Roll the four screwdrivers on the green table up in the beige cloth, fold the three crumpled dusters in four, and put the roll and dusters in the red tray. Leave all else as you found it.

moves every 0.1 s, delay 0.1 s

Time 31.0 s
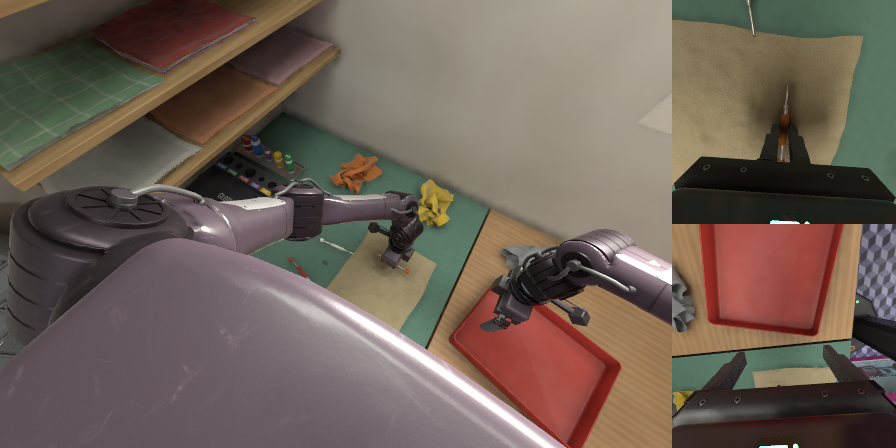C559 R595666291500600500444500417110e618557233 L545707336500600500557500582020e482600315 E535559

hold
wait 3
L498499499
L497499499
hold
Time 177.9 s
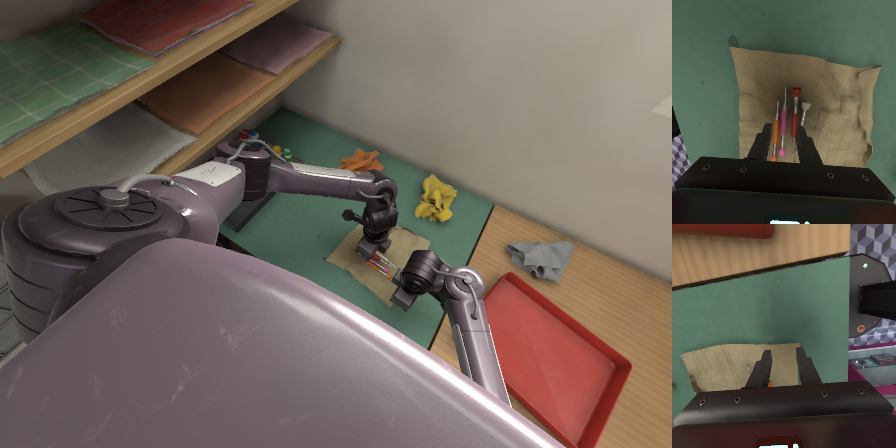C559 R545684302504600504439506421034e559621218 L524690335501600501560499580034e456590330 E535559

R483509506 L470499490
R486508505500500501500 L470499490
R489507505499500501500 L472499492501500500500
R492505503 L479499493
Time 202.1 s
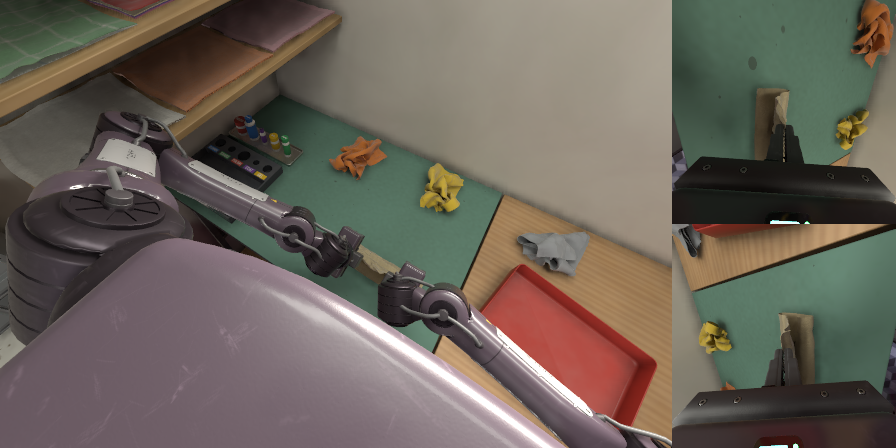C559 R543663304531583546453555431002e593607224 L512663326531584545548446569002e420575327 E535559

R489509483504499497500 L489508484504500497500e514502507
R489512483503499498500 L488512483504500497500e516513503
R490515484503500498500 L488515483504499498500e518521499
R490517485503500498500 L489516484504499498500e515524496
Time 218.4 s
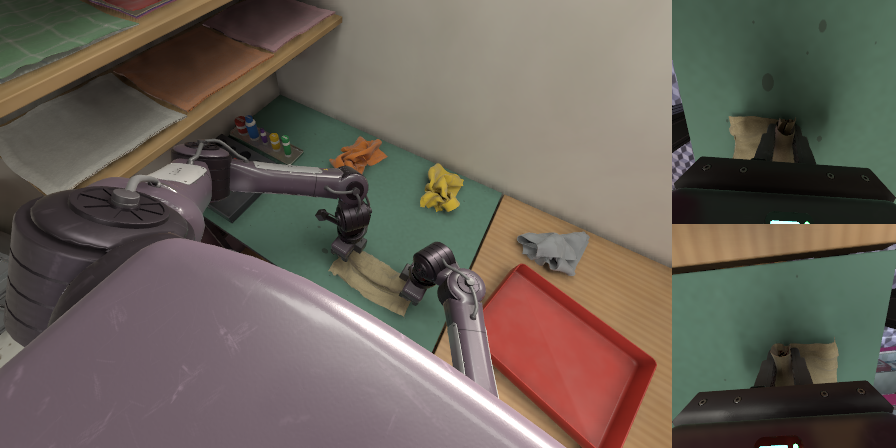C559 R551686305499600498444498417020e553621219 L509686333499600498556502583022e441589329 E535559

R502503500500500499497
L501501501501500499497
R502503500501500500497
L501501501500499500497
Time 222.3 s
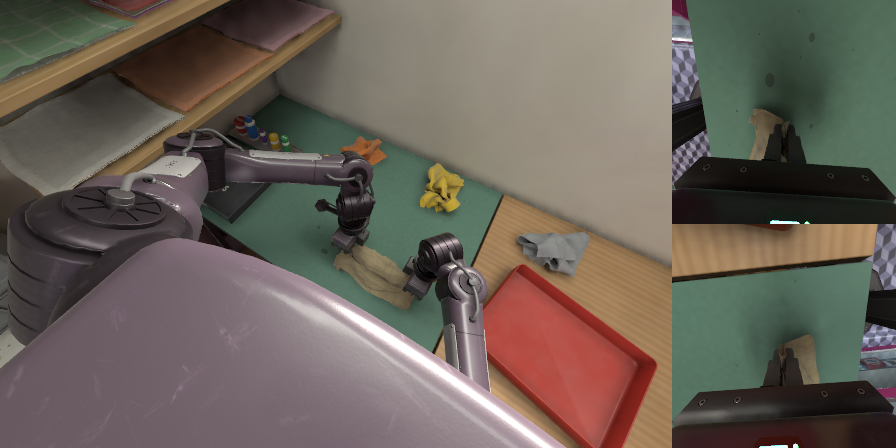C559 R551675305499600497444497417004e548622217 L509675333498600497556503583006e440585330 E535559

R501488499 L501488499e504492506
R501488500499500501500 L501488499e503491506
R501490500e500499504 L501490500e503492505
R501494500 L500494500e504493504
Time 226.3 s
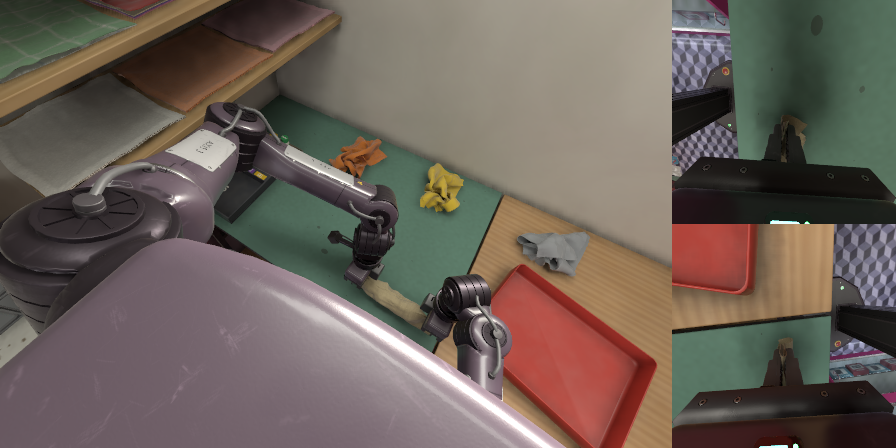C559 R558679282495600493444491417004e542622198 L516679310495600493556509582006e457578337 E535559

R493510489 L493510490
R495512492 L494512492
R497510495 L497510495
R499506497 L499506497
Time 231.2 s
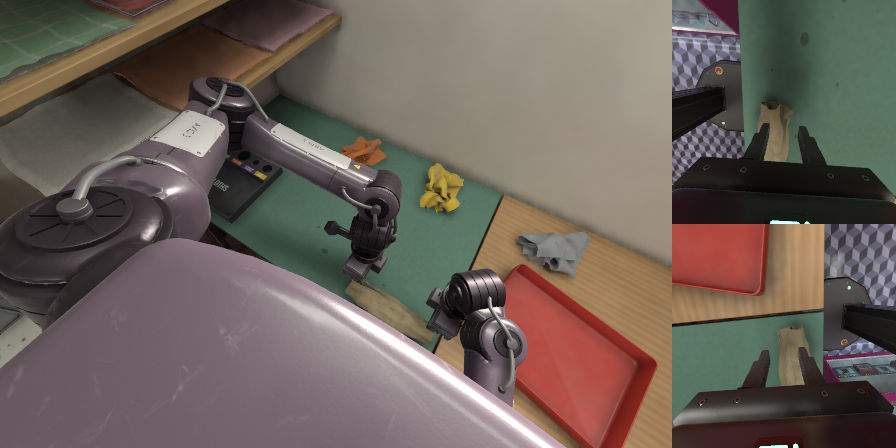C559 R558663283500600500444500417040e541622196 L517663311500600501557499582040e454569340 E535559

L507496509503510499500
L510495513505514498500
L512494516506516498500
L512494517506516499500
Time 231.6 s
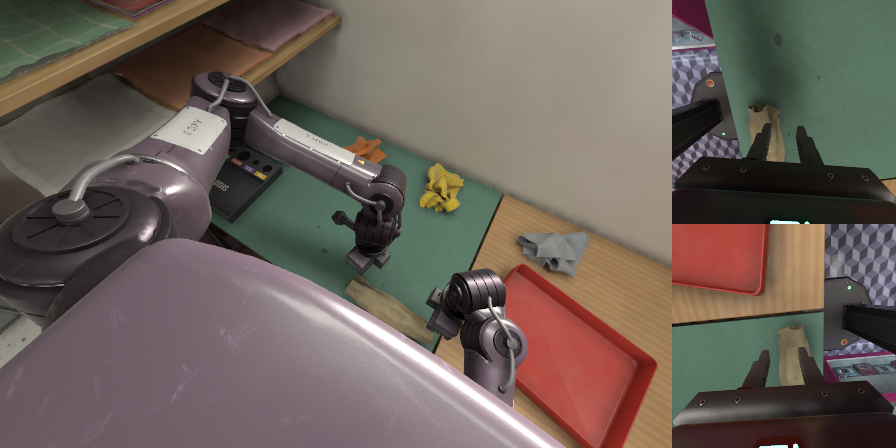C559 R558663283500600500444500417040e541622196 L520661317503600506571494571035e456567341 E535559

L513495517505517499500
L513496517505517498500
L513496518506516498500
L513496518506516498500
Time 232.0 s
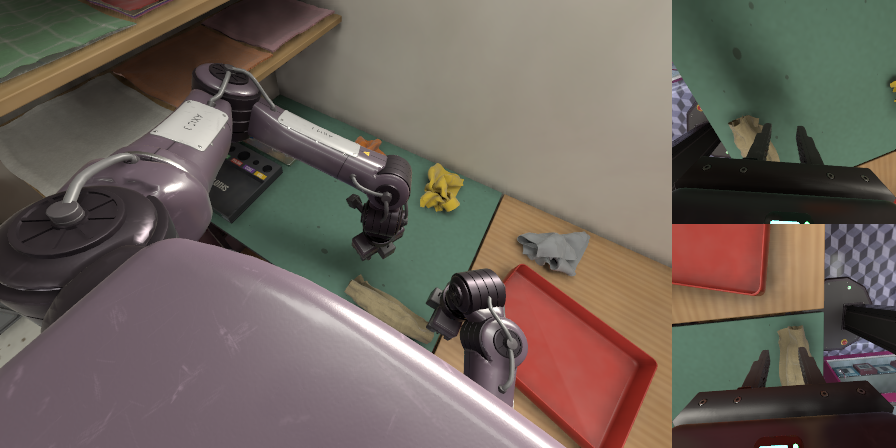C559 R558663283500600500444500417040e541622196 L525660324506599512585488552035e457565341 E535559

L513497518505516498500
L513498519505516498500
L514498519506517498500e502493501
L514498519506517498500e502492501
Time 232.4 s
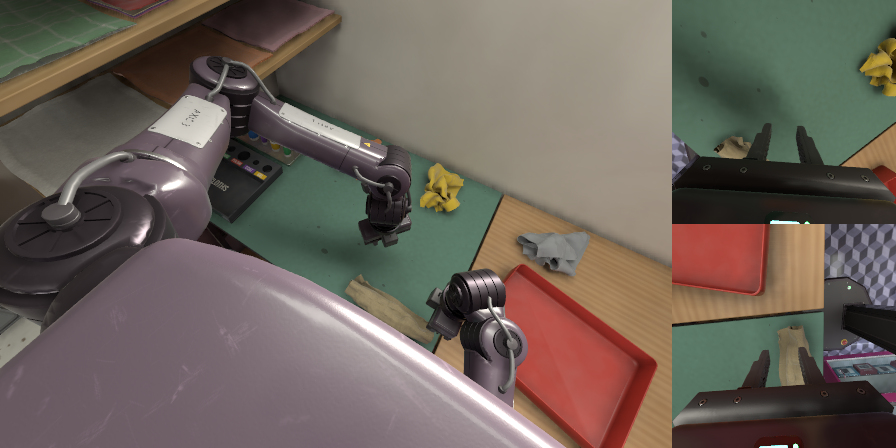C559 R558663283500600500444500417040e541622196 L532659334514597519595482525035e457562342 E535559

L514498519506516498500
L515499520506516498500
L515500520508515499500
L515499520510514500500
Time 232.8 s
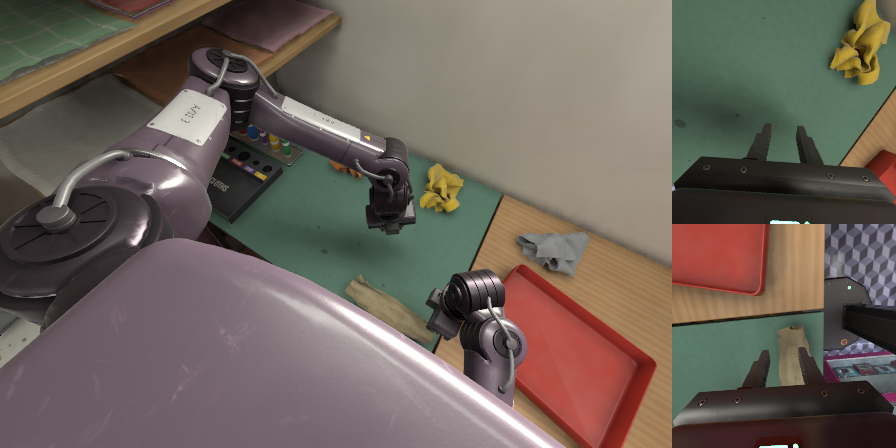C559 R558664283500600500444500417040e541622196 L538659343521595523598478498035e458560342 E535559

L516500520511514500500
L517501521511514500500
L518501521511513500500
L519502521511513500500
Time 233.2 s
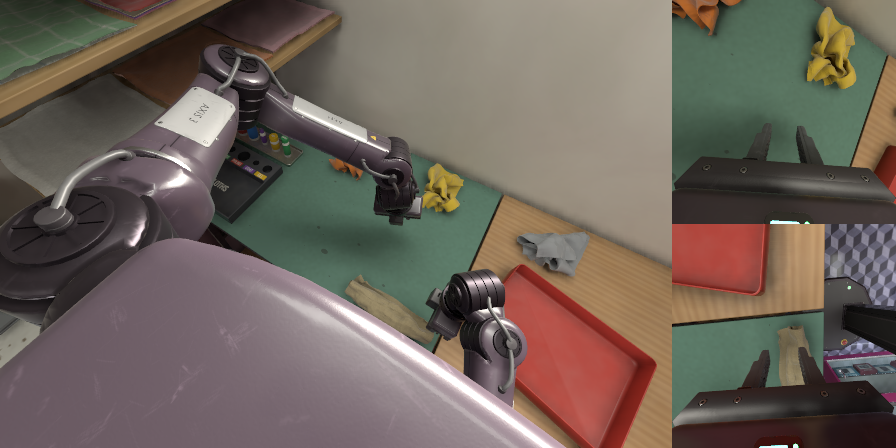C559 R558664283500600500444500417040e541622196 L546660353527590533595481474035e462559342 E535559

L519503521511514499500e513497499
L519504522511514499500
L520504522512513500500
L520504522512513500500
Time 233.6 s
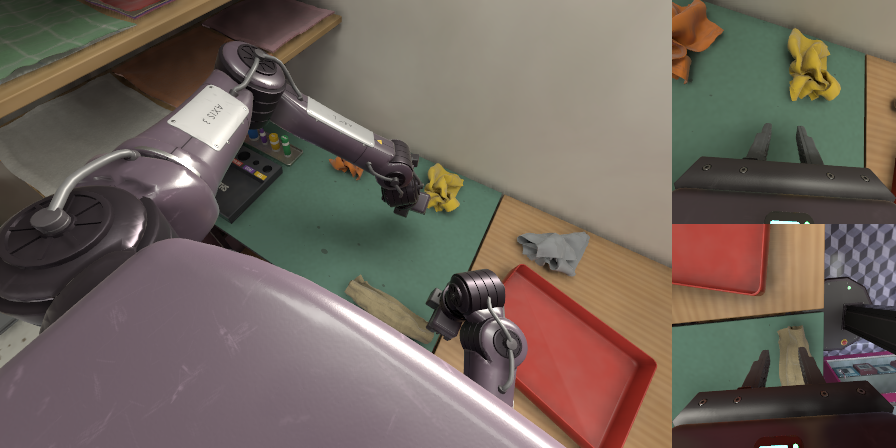C559 R558664283500600500444500417040e541622196 L555661364535584542587487452035e467558342 E535559

L520505522511513500500
L521505523511514500500
L517504519509512499500e511510496
L511503512506507499500e504511497
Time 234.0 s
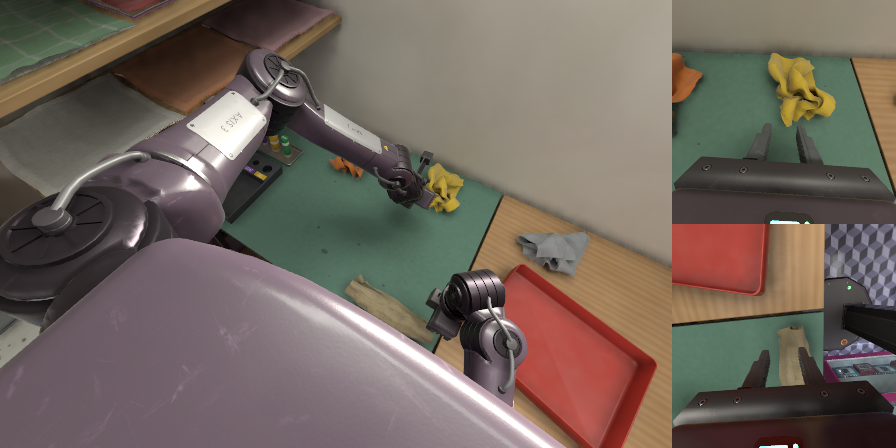C559 R558664283500600500444500417040e541622196 L564664374544576547575498434035e474560340 E535559

L505501505503503500500e502508498
L502499501
hold
hold
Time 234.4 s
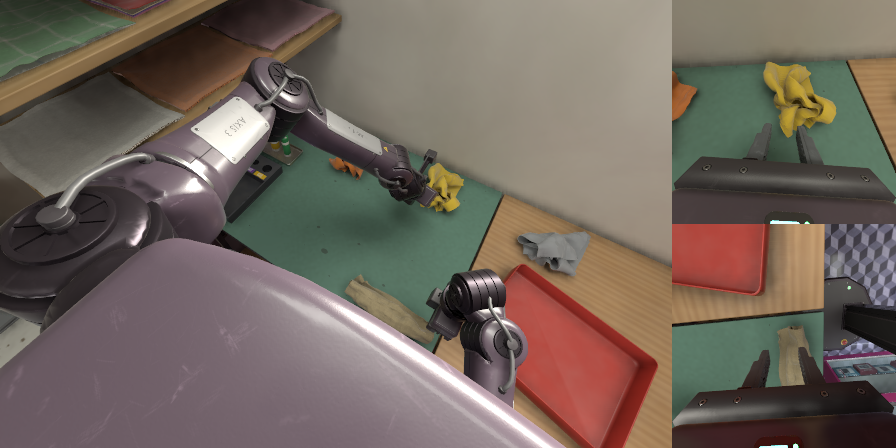C559 R558663283500600500444500417040e540622196 L566664377546574548572500431035e475562339 E535559

L500500498500500500497
L502501496
L506503493500499500500
L510506490500497500500
L512509488500497501500
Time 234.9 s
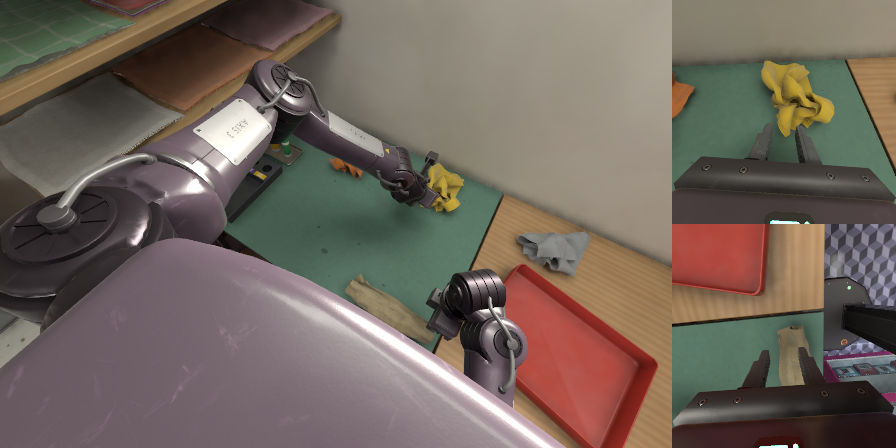C559 R558663283500600500444500417040e541622196 L567665375546575548572500431032e477563339 E535559

L513511488500497501500
L512512489499496501500
L512513491498496501500
L511515492498498502500
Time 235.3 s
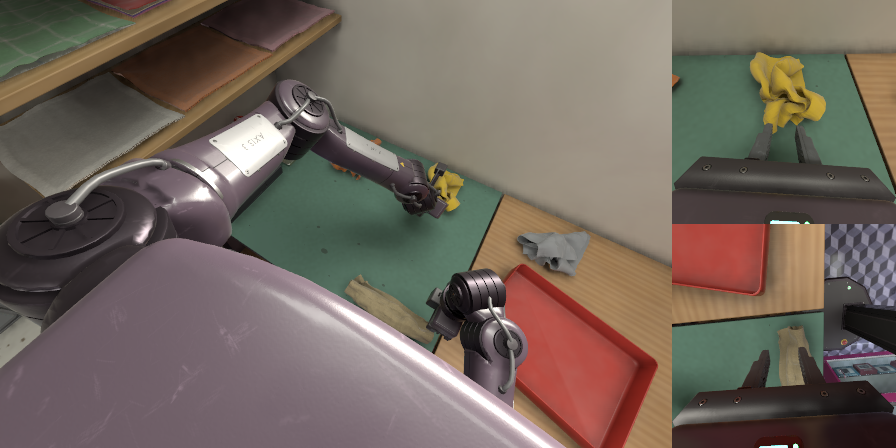C559 R558663283500600500444500417040e540622196 L573671371542576550576500435032e484569335 E535559

L510516493497498502500
L509515495497498502500
L506512496
L503507497499499501500
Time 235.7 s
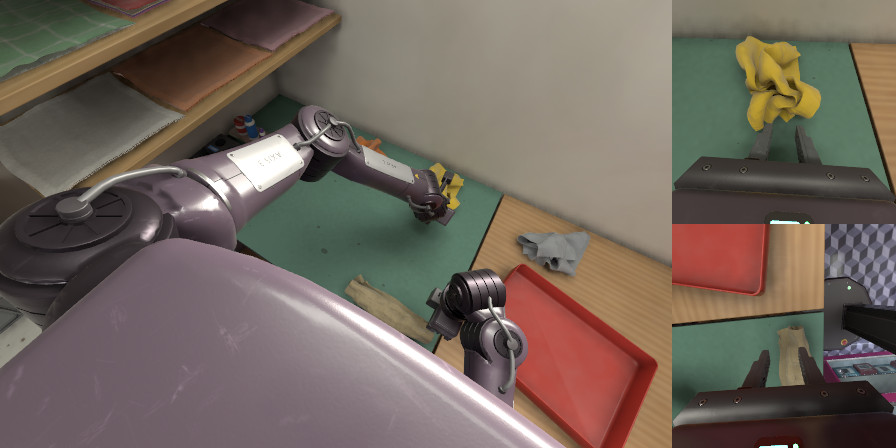C559 R558663283500600500444500417040e540622196 L578678368538579548578500438032e491575329 E535559

L501502499
hold
L499500499
hold
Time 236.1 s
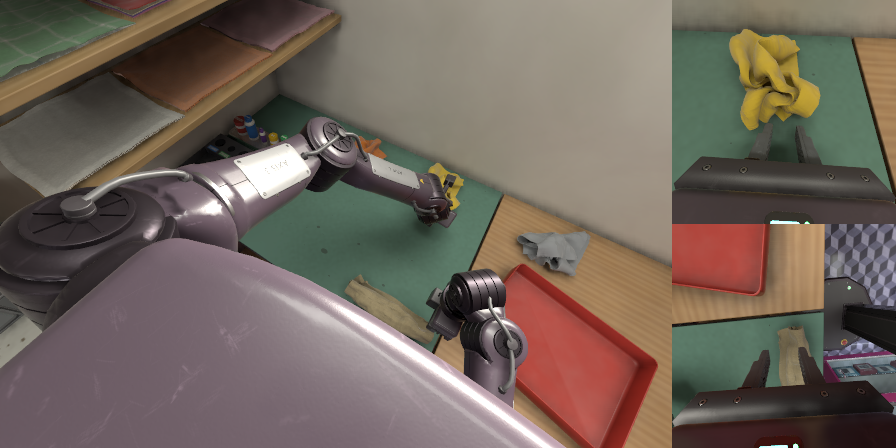C559 R558663283500600500444500417040e540622196 L579680368537580548579500438032e493577327 E535559

L499499499500500500496
L499498499502500499500
L499499500504500497500
L499500500505500495500
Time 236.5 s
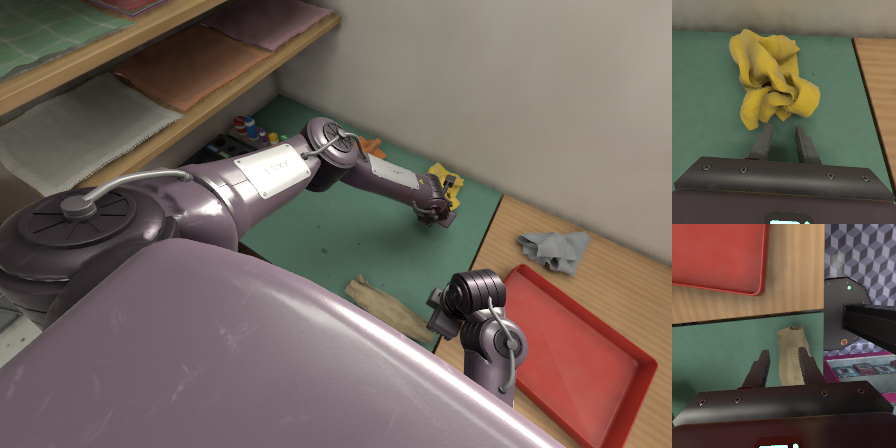C559 R558663283500600500444500417040e540622196 L579680368538579548579500438032e493577327 E535559

L500500500507500494500
L500501501508500494500
L501502501507500494500
L502501502507500494500
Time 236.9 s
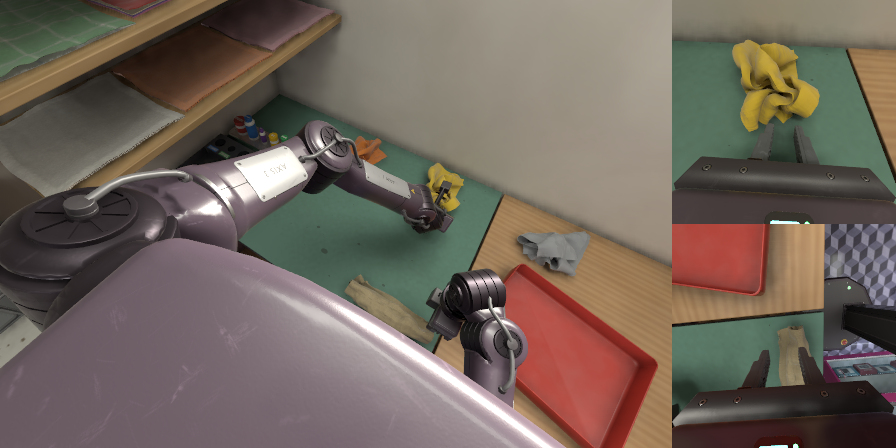C559 R558663283500600500444500417040e540622196 L579681369543571556579500438028e492579327 E535559

L502501503507500495500
L503502504506501496500
L505502505504501496500e503514488
L505502507503500497500e504514487
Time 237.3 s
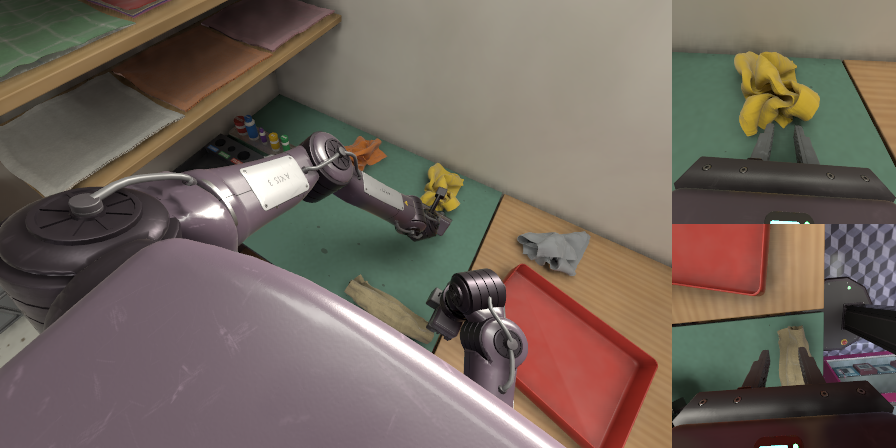C559 R558663283500600500444500417040e540622196 L581682370549561562579500438028e492583324 E535559

L504502508
L505501506502500499500
L505501506
L504501504
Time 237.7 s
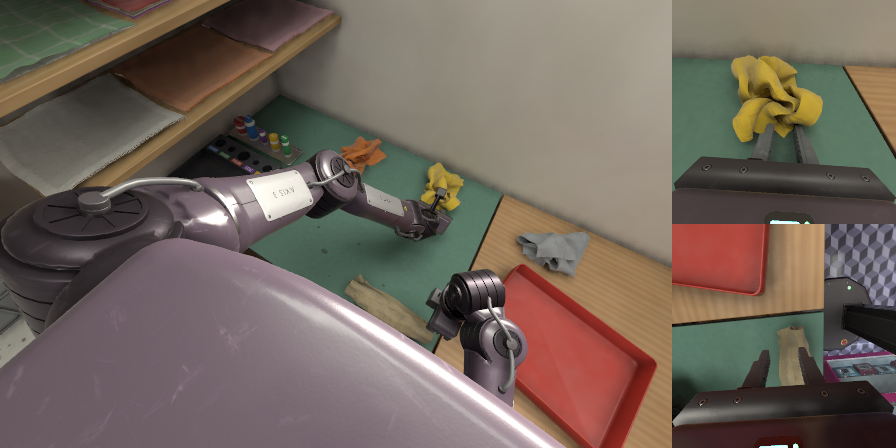C559 R558664283500600500444500417040e541622196 L583684374550558564579500438028e494587319 E535559

L502501504
hold
hold
hold
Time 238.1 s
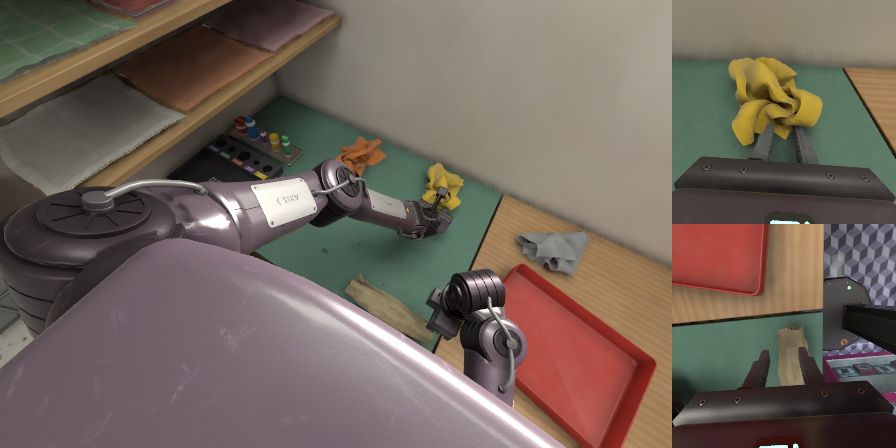C559 R558664283500600500444500417040e541622197 L585684376551557564578500438028e496589318 E535559

L500500502500500500497
hold
hold
hold
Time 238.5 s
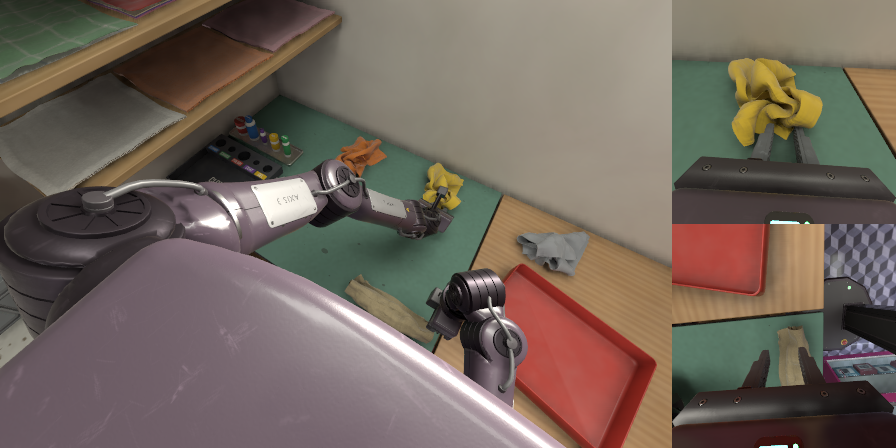C559 R558664283500600500444500417040e541622197 L585684376551557564578500438027e496589317 E535559

L499500500500499500497
hold
L499500500501500500497
hold
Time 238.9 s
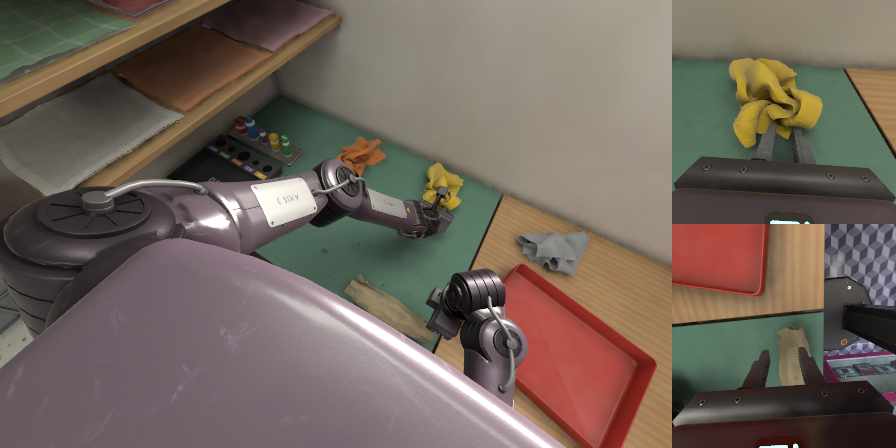C559 R558664283500600500444500417040e541622197 L585684376550557565579500438019e496589317 E535559

L499501500500500500497
hold
L499501500500500500497
hold
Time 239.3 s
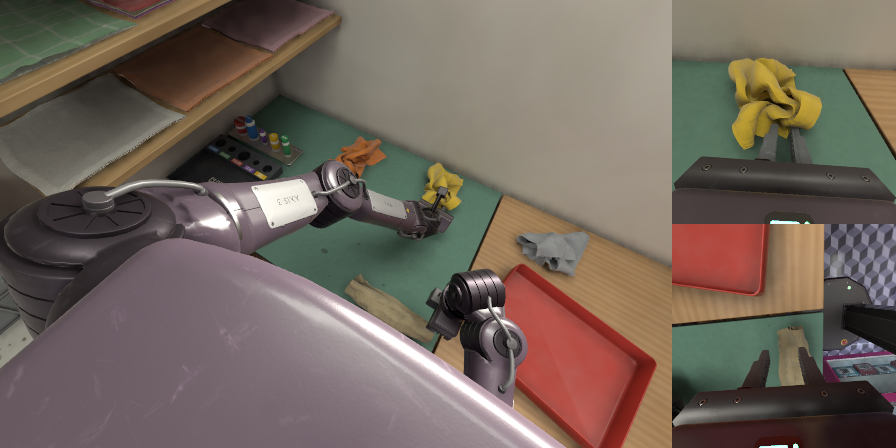C559 R558664283500600500444500417040e541622197 L585684376551557565579500438014e496589317 E535559

L499501500500500501497
hold
L498501501500500500497
hold
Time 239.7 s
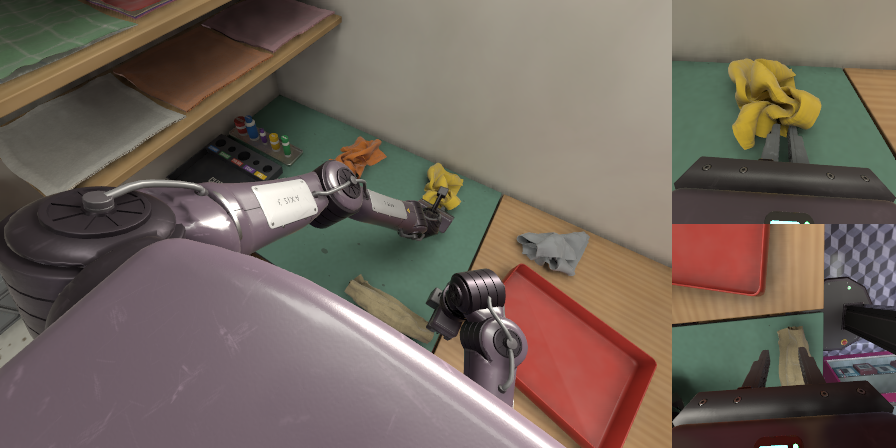C559 R558664283500600500444500417040e541622197 L585684376551557565579500438011e497589317 E535559

L498501501500500500497
hold
hold
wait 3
L498501500500500501497
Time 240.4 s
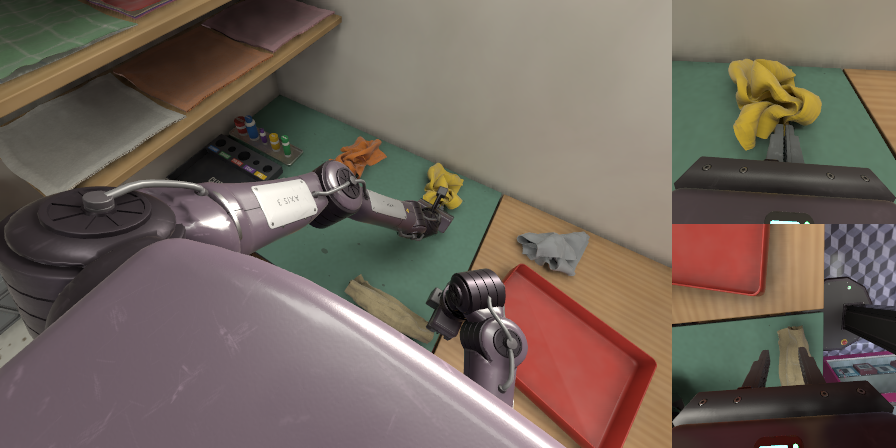C559 R558664283500600500444500417040e541622197 L585684376551557565578500438002e496589317 E535559

hold
hold
L498501500500500500504
hold
hold
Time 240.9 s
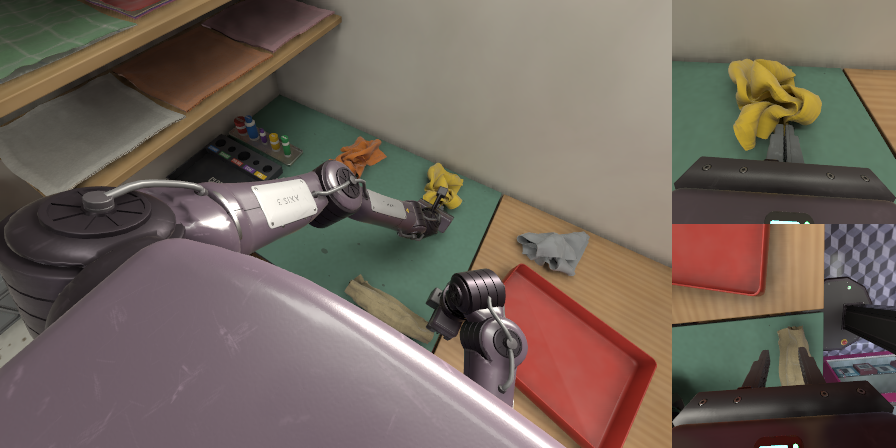C559 R558664283500600500444500417040e541622197 L585684376551557565578500438002e496589317 E535559

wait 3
L494499494
L489497488
L485494482499501501500
L481491477498502502500
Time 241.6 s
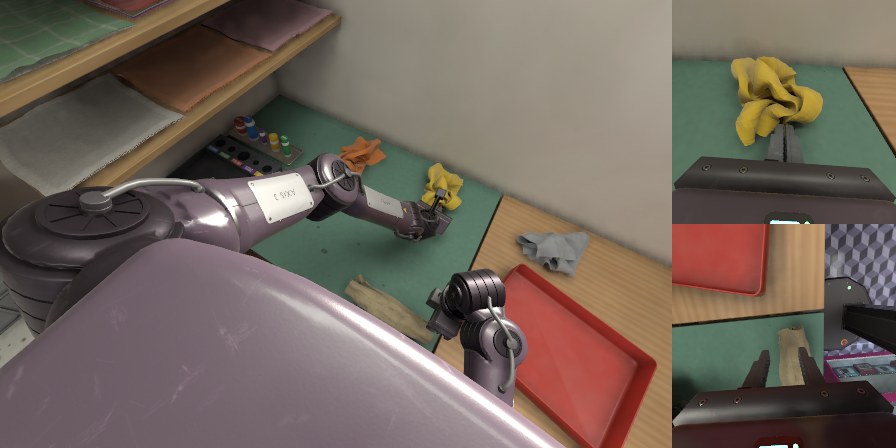C559 R558664283500600500444500417040e540622196 L582684373551557565578500438002e493587320 E535559

L479490477498503502500
L478491478498504502500
L478492478497504502500e475491516
L478492479497504502500
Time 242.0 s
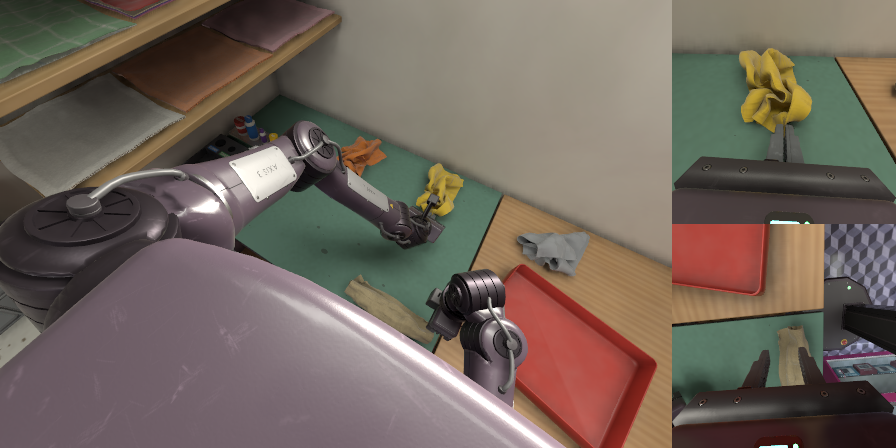C559 R558664283500600500444500417040e541622196 L574680363552560560576501434002e484580330 E535559

L477493480498504502500
L476494480498505502500e475495509
L475495481498506502500e470498508
L474495482498507502500e470497507
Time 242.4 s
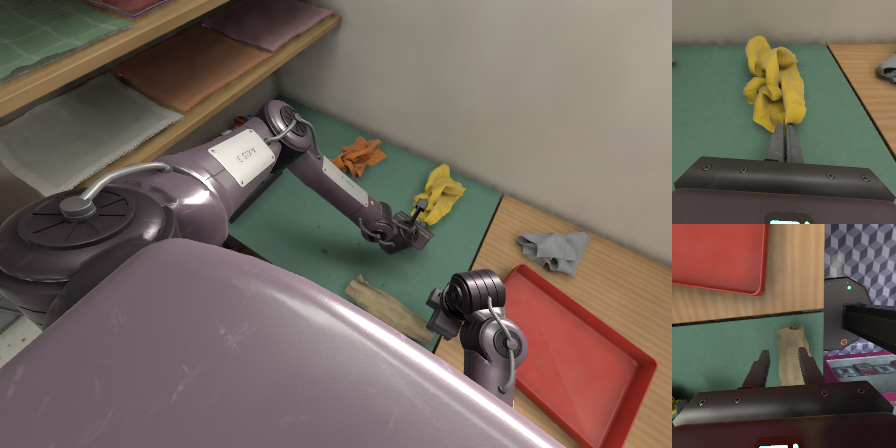C559 R558664283500600500444500417040e540622196 L564677354554565554571500429002e473576336 E535559

L474496484498508502500e471495506
L474497485498508502500e468498503
L473497485498507503500e465502500
L473497486498507502500e468499500
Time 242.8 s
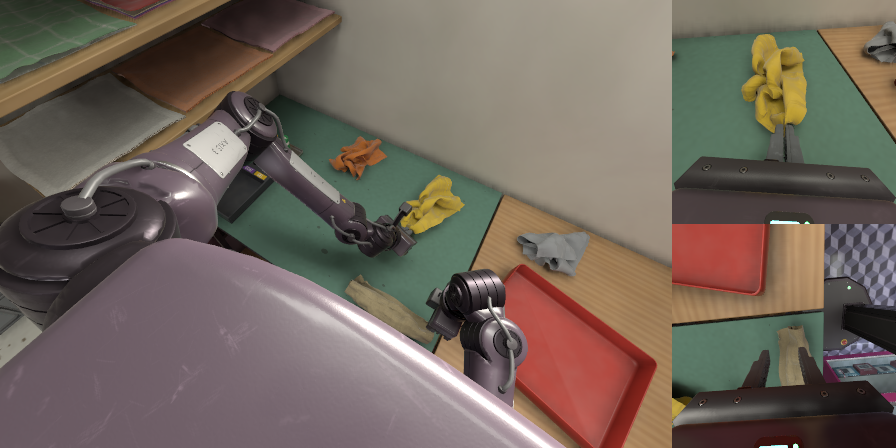C559 R558664283500600500444500417040e541622196 L552676347557568546562500422002e459575338 E535559

L479498490499505501500e478497500
L488499494499503501500e487499499
L495500497e494500499
Le499500500
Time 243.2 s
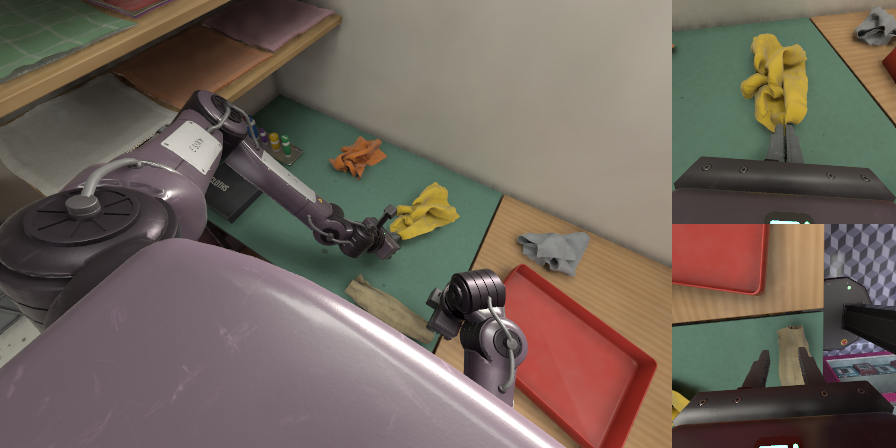C559 R558664283500600500444500417040e541622196 L543675343559570540556500417002e448574338 E535559

hold
hold
hold
R502498500501496499495 L498499498
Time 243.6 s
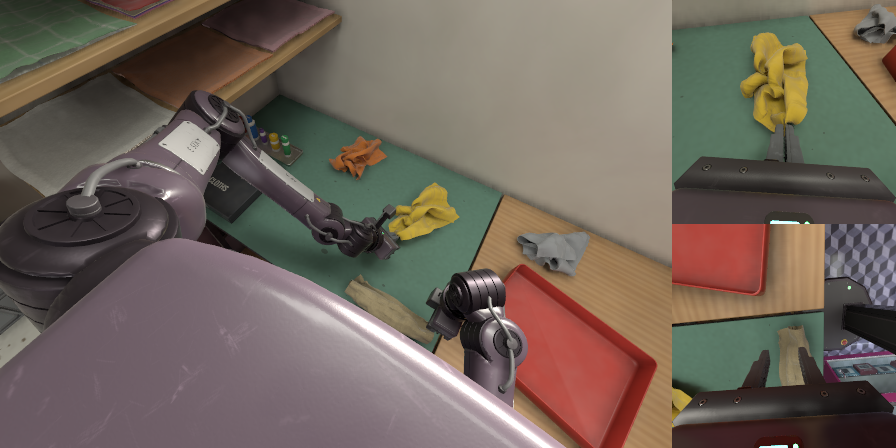C559 R558664283500600500444500417040e541622196 L543675343559571540556500417002e447574338 E535559

R505497501502492499500 L496499497500500501500
R507497502503488498500 L494499496499500502500
R508496504503485497500 L492498496498499502500
R509496505503483497500 L491498496498499503500
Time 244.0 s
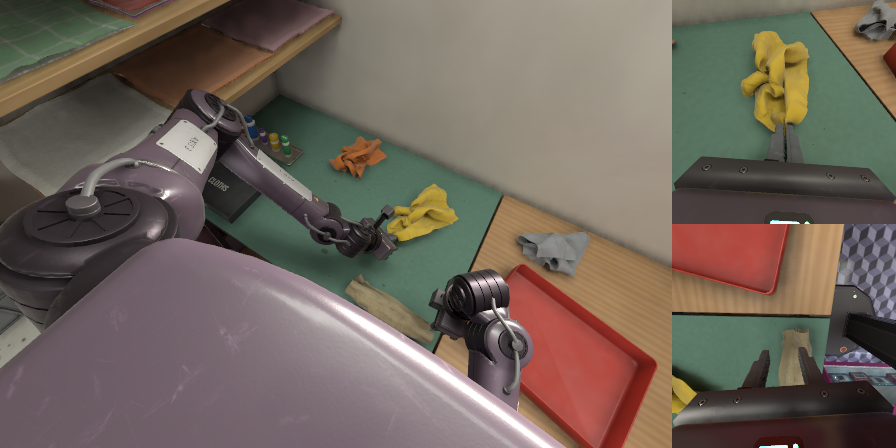C559 R560663284502600503454503411040e541622196 L541675342557572539556500417002e446573338 E535559

R508496505503483497495 L492499496499499503500
R508496505503484497500 L492499496499499502500
R508496506502483497500 L491499496498499502500
R507496507503483497500 L491499496498499503500
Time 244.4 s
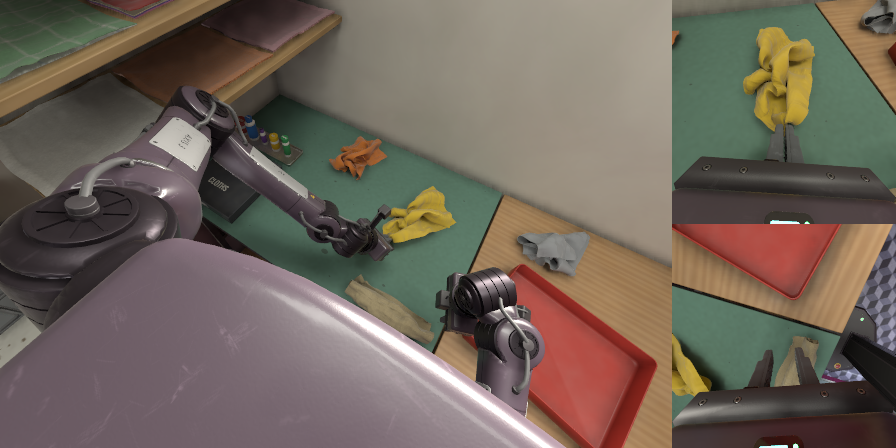C559 R564661287506599508482509402030e543622197 L537675341554575538558500418002e444572338 E535559

R507497507503484497500 L491498496499499503500
R508497506503484497500 L491498496499499502500
R507497506503483497500 L492499496498499502500
R507498507503483497500 L491499497498499502500
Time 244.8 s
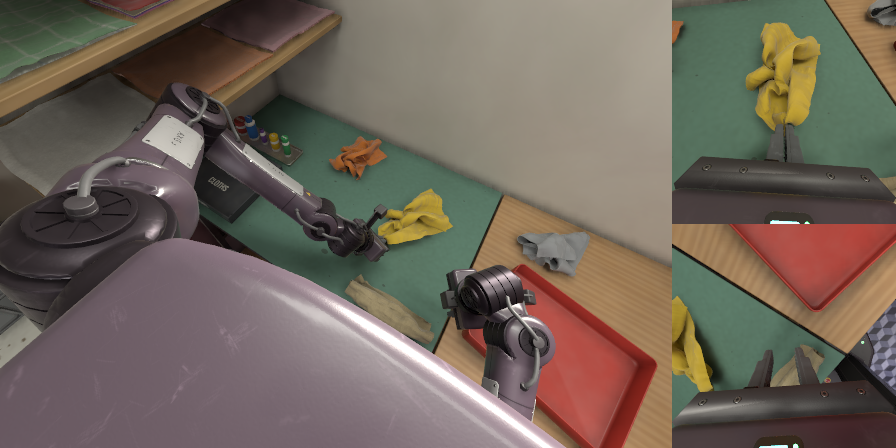C559 R568660291508599515508514401030e544622199 L533674339550578537559500419002e441571338 E535559

R507498508503484497500 L491498497499499502500
R507498508503484497500 L491498497499499503500
R507499508503484497500 L491499497498499503500
R507499508503483497500 L491499497498499502500
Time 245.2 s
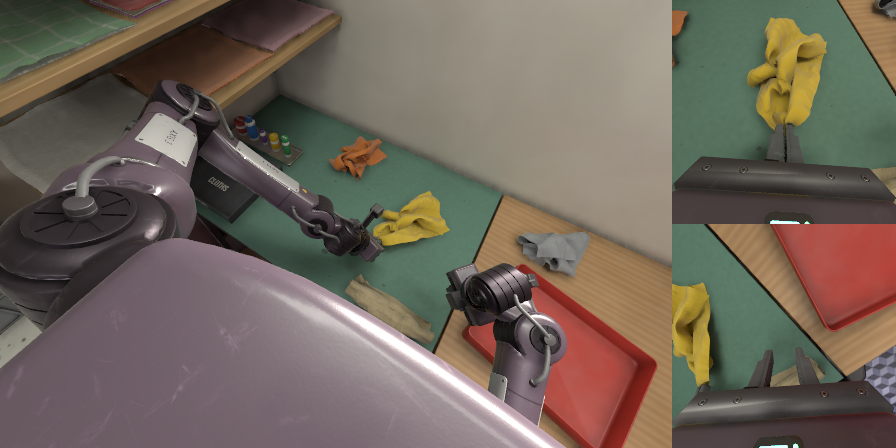C559 R571659295508598521534517408030e545622202 L529674338547581536560500420002e439570337 E535559

R507498508503483497500 L491498497499499502500
R506499509503484496500 L491498497499499503500
R507500509504485495500 L491498498498499503500
R507500509505484495500 L491498498498498502500
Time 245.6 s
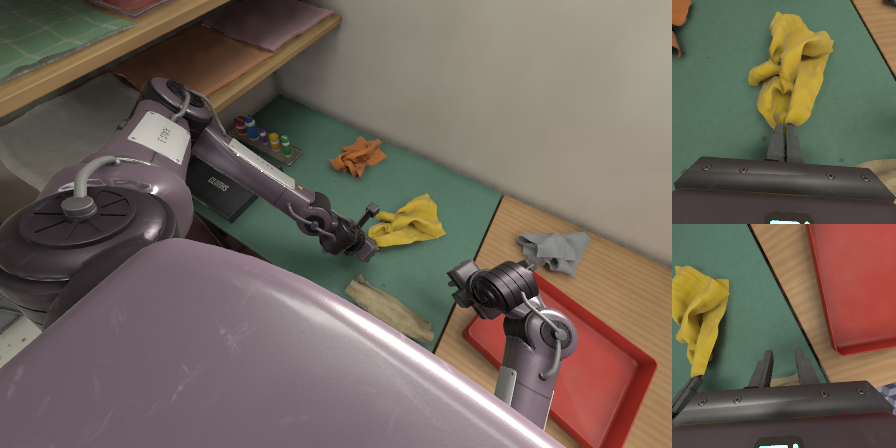C559 R574659299507596527558518420030e547623204 L525673337543584534562500421002e436568337 E535559

R506500509505484496500 L491499497498498502500
R506500510505484496500 L490499497498499502500
R505500511505484495500 L490498498499499502500
R505500512505485495500 L490498498499498502500
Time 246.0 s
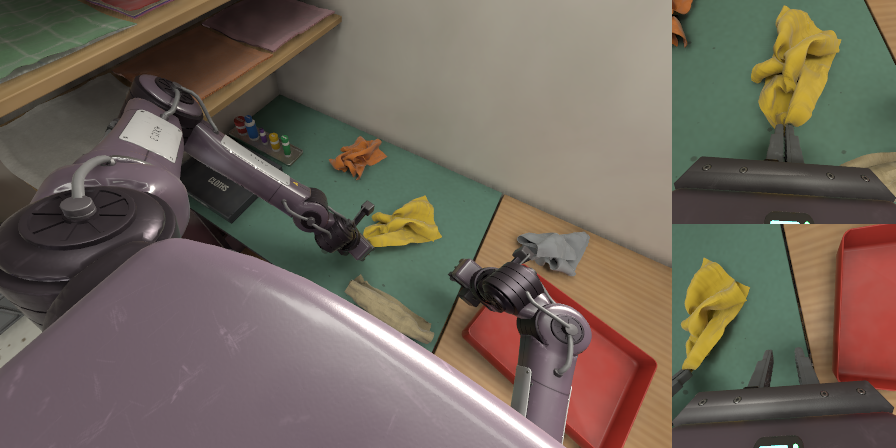C559 R576659304506593536577519439030e556622204 L520673337540586532563500423002e433567337 E535559

R505500512504485495500 L490499498498498503500
R504500512504484495500 L491498498498499503500
R504501513505484495500 L491498498498499502500
R504501513505484495500 L490498499498498502500
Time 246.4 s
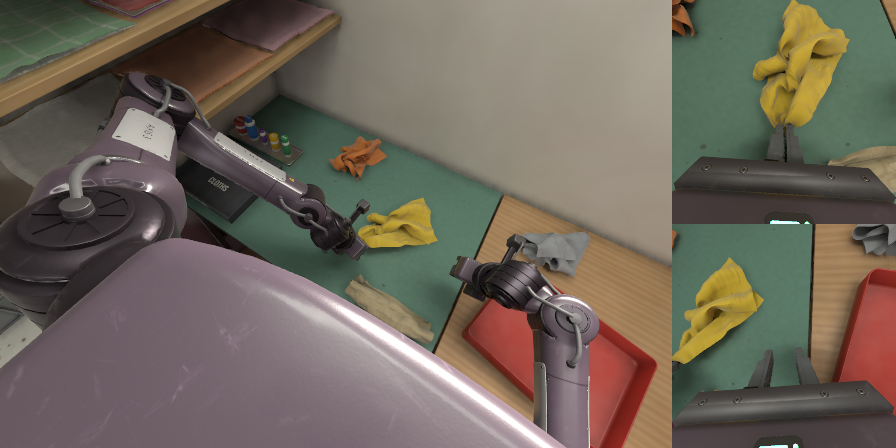C559 R578660310504590543591515460030e568620204 L516673336536588531565500424002e431566336 E535559

R503501513505484496500 L490498499498498502500
R503501514505484496500 L490498499498499502500
R503502514505485495500 L490498498498499503500
R502502515505485495500e512494507 L489498499
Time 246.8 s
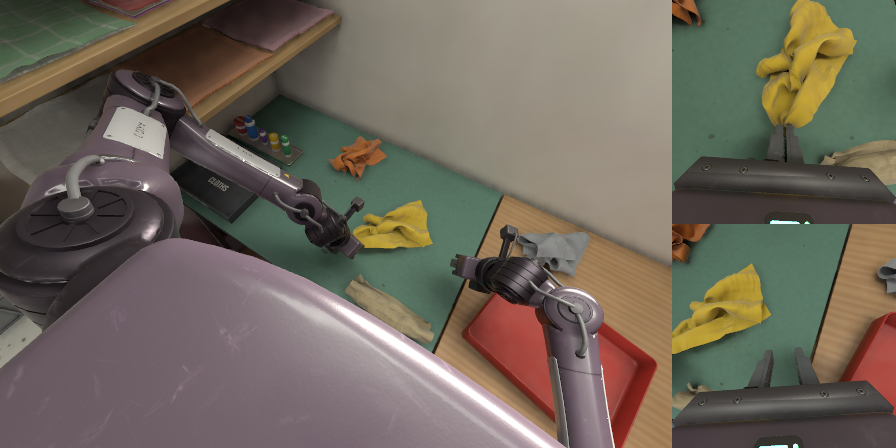C559 R580661317499587550598510485030e579617205 L512672336532590529567500426002e428564335 E535559

R502502515505484495500e510495510 L489498499499498502500
R502502515505484495500e511494511 L489498499498498503500
R503502515505485496500e510494512 L490498500498499503500
R502501511503489497500 L493498499
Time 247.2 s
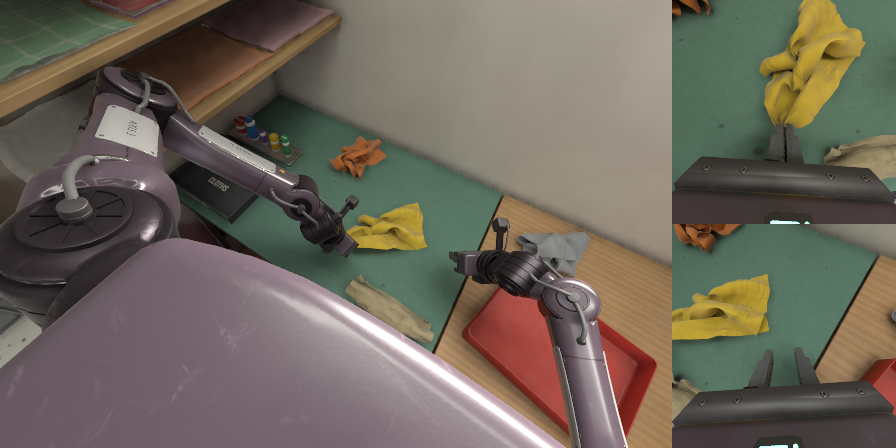C559 R580662325492583555600503509030e584615208 L507671336528592527569500427002e426563334 E535559

R501501506502493498500 L496499499499499501500
L498499499
R500499499
hold
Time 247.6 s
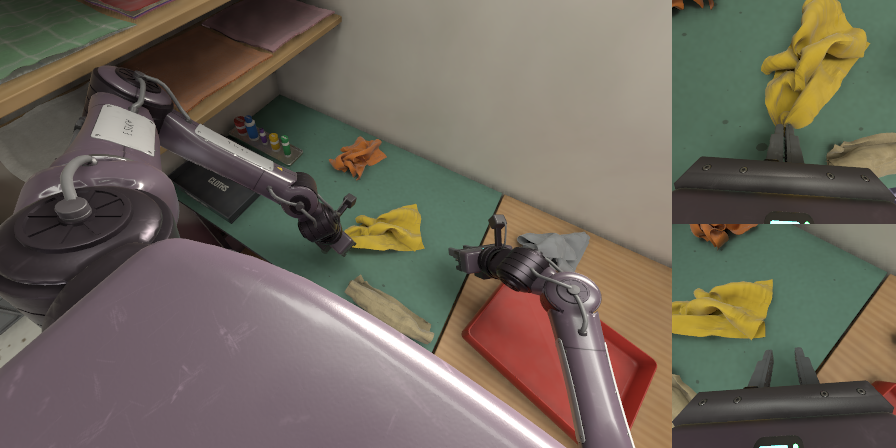C559 R581663327489582556598500519030e586613210 L505671336527593526569500428002e425562334 E535559

hold
hold
R498500501501496500497
R497500502502493501500
R495502504503490501500
